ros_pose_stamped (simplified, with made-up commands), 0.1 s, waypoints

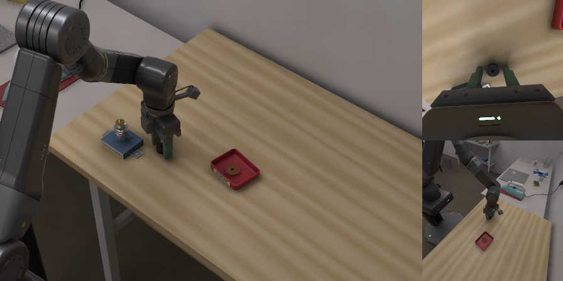R 609 13 16, 0 0 -100, -41 -91 0, 47. Camera -334 -731 1254, 59 38 -71, 55 -84 1
pose: {position: {x: 0.6093, y: 0.0132, z: 0.0155}, orientation: {x: -0.978, y: 0.210, z: 0.001, w: 0.002}}
gripper: {position: 0.0465}

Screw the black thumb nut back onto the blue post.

pose: {position: {x: 0.6094, y: 0.0134, z: 0.0156}, orientation: {x: -0.977, y: 0.215, z: 0.002, w: 0.000}}
gripper: {position: 0.0065}
